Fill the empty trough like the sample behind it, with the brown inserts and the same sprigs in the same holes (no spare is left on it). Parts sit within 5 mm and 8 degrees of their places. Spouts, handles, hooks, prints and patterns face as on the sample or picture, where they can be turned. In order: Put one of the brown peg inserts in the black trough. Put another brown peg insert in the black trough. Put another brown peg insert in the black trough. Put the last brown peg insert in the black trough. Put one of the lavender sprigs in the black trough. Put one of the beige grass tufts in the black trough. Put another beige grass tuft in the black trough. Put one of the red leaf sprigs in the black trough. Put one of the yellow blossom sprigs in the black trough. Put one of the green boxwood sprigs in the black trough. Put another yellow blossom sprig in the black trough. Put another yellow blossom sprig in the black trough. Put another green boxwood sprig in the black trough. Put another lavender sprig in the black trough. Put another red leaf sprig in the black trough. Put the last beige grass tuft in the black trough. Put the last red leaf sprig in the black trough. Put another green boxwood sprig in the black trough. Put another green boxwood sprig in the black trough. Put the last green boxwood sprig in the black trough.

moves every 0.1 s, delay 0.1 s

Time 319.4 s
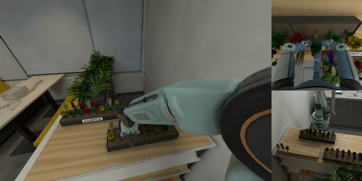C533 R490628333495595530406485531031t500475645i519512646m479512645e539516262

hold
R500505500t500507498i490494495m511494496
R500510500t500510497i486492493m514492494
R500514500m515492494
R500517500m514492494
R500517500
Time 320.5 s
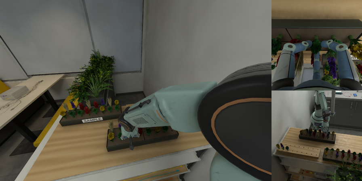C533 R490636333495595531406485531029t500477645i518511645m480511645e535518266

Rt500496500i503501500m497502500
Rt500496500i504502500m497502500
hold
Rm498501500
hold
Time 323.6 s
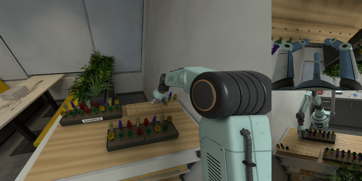C533 R541618395489592537404481518050t500467647i528516647m471517647e548528289

R533508540502498500500
R533508539502498500500
R533508539503498500500
R533507539503498500500
R532508538502498501500
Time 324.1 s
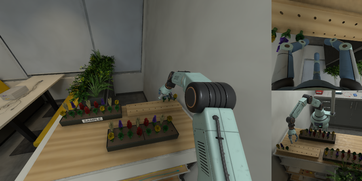C533 R560622417486591539403479514050t500467647i528516647m471517647e557543307

R528509534502498501500
R523509529
R514510518
R506511507
R502506502
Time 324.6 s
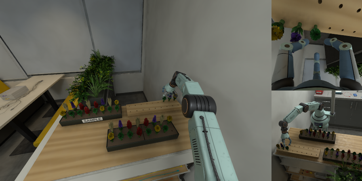C533 R571628431484590540403478511050t500467647i528516647m471517647e565566320

R500501501501500500500
hold
R500500500
hold
hold
R500506500
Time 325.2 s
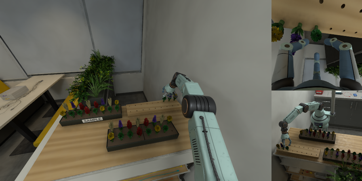C533 R572629432484590541403478511050t500467647i528516647m471517647e566567321

R501513500
R501518500
R501520501t500504500i496498500m504498500
R500517500t500504499i495497499m504497499
R499511500t500504500i497498500m503498500
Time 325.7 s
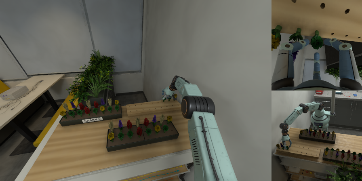C533 R572637432484590541403478511046t500469647i527515647m473516647e566569322

R499505500t500503499i496498499m504498499
R500502500t500499500i500501500m500500501
Rt500503499i496498499m504498499
Rt500506498i492496497m507496497
Ri492495497m508496497
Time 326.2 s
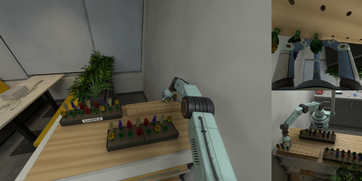C533 R572639432484590541403478511038t500472646i523513646m477513646e566569322

Rt500505499m507496498
hold
Rt500505499
Rm505497498
hold
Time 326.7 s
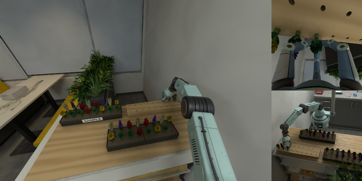C533 R572639432484590541403478511035t500474646i522512645m478513646e566569322

R500499500
R500491500
R500483500
R500476500
R500473498
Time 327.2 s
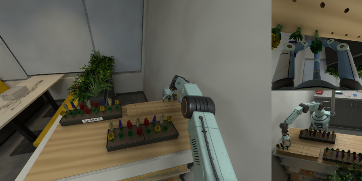C533 R572634432484590541403478511034t500474646i521512645m479512646e566568321

R499468492
R498465482
R497472466
R496481453
R496485447
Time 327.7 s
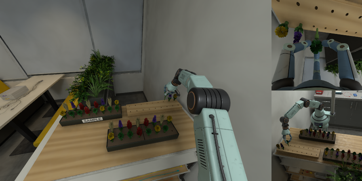C533 R571618421484590541403478511034t500474646i521512645m479512646e564553313

R496486446
R495486446
R495487447
R495487447
R495486448498500499500
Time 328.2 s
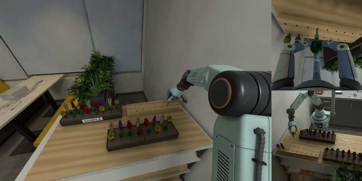C533 R569610392485589542403478511034t500474646i521512645m479512645e559528288

R495486448
R495487448
R495491446
R496497446
R496512452499501500500
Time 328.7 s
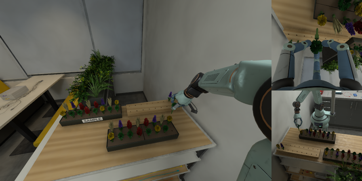C533 R566604363486590542403479511034t500474646i521512645m479512645e553515262

R496528461
R498536475
R499537487
R500530495
R500520499
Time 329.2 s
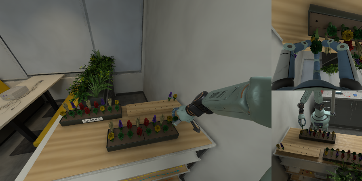C533 R565619347486590541403479512034t500474646i521512645m479512645e550513253

R500510500
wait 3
R500500500
hold
hold
R502501495499500499500
R504503491499500498500
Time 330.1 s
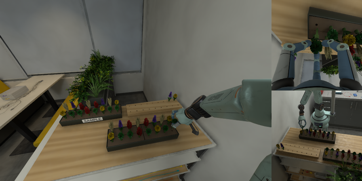C533 R565623347486590541403479512033t500474646i521512645m479512645e551514256

R502505494
R500507501
R499508506t500505498
R498508506
R499508503
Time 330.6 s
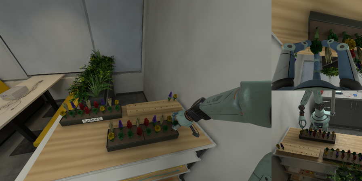C533 R566626346488591540403481513033t500474646i521512645m479512645e552514257

R500507500
R500505499
hold
hold
hold
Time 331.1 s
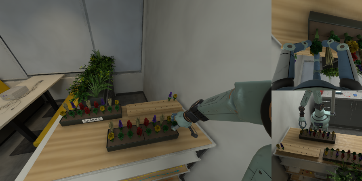C533 R566629347488591540403481513033t500475645i520513645m479512645e552515260

R500505499t500508497i491494496m509496496
R500510500t500510496i488492495m513494495
R500514500t500510496i487492495
R499517500m513493495
R499516500
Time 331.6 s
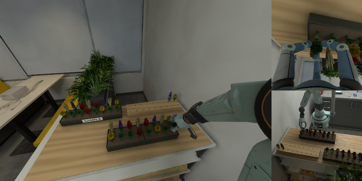C533 R566633346488591540403481513031t500477645i519512645m479512645e553515262

R500514500
R500509500
Rt500507497i492494496m509495496
Rt500502499i497498499m503498499
Rt500498500i501501500m499500500
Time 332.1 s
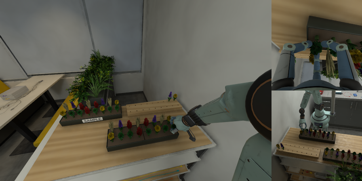C533 R566637346488591540403481513030t500477644i518512645m480512645e554516266

Rt500496500i503502500m497501500
Ri503502500m498501500
hold
hold
hold
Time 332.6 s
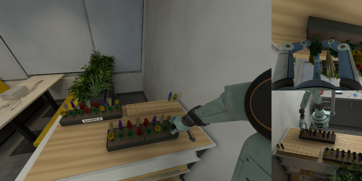C533 R566638346488591540403481513037t500473644i521514645m477514645e554516266

R500491500
R500480500
R500466500
R500455500i502501500m499500500
R500450499t500499501i503501501m498501500
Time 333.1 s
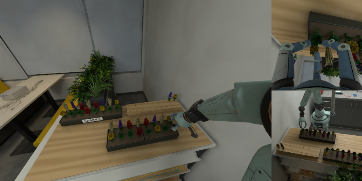C533 R566627346488591540403481513037t500473644i522514645m477514646e552515260

R498450497t500492502i509504501m492504501
R493457486497502499500t500480502i518509501m483510501
R486466474495505499500
R480481463494506499500
R478493457493507500500t500496500i505503500m495503500
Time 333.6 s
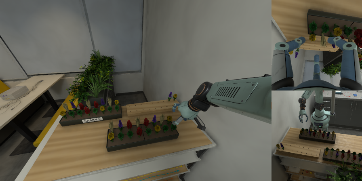C533 R561604338491593537403483518073t500455647i538522646m462522647e547512240

R479499459493507500500
R482501465494506500500
R487501475495504500500
R492501485497502500500
R496501493498501500500
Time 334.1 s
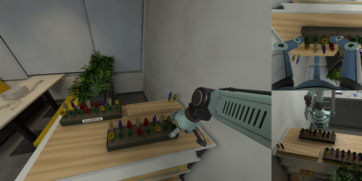C533 R553603320495596529406486530079t500453647i541524646m459524647e546513222

hold
hold
hold
hold
hold
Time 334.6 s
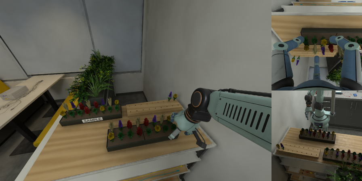C533 R552603319495596527406486531079t500453647i541524646m459524647e547513220

hold
hold
hold
hold
hold
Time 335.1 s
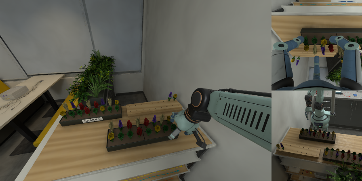C533 R552603319495596527406486531079t500453647i541524646m459524647e547513220

done
